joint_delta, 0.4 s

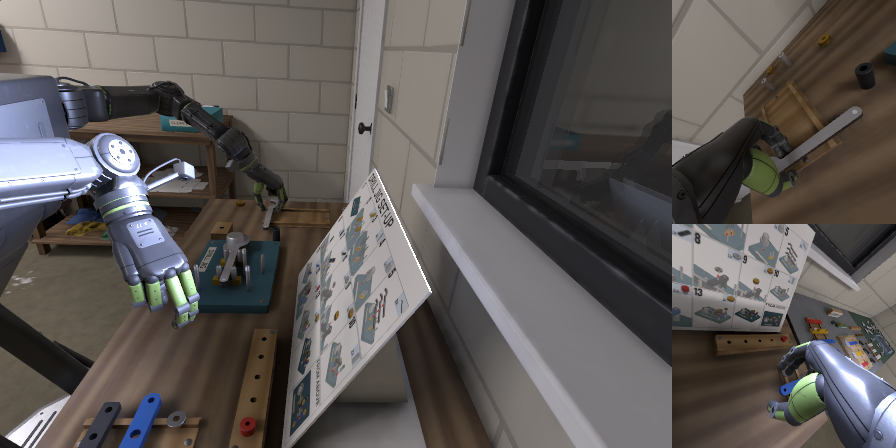R joints 107 55 -110 126 -119 95 -65, 439 -271 124, 0 -1 -100, 71 -70 0, 47, tips 15 16 124, 24 78 125, 6 78 126, -10 40 66, -22 39 59. L joints 89 67 -107 106 49 -52 56, 513 341 26, -1 10 -99, -100 0 1, 26, tips 15 -26 124, 24 -67 125, 6 -67 125, -10 -40 66, -21 -39 60. Torso joints 423. Base. Camera 638 -717 478, 7 90 -43, 100 -5 6

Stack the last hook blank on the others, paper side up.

Rt500499500i500500500m500500500r500500500l501500499 L497499500497498505499498t500498500i500502500m500502500l500500500 B500500500
